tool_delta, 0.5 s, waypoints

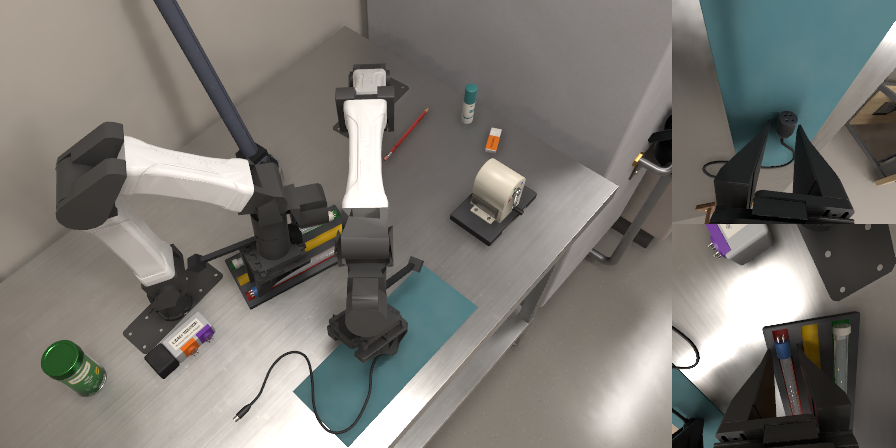R -220 955 489, -6 99 -8, -50 4 86, 32. L 9 965 375, -4 93 -38, 69 -25 -68, 35. Camera 985, -7 84 54, 100 8 0

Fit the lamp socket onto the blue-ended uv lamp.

R499500505500500500498 L500500500500500500498
